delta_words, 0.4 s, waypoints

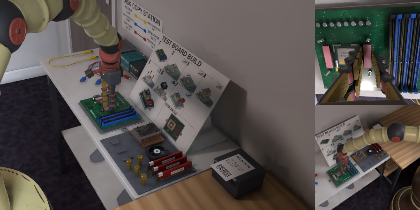R -151 794 1199, -5 99 10, 51 11 -86, 18. Camera 830, 2 55 83, 100 -4 0

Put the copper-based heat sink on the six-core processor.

R right 31 up 35 near 31 tipaway 0 open 40
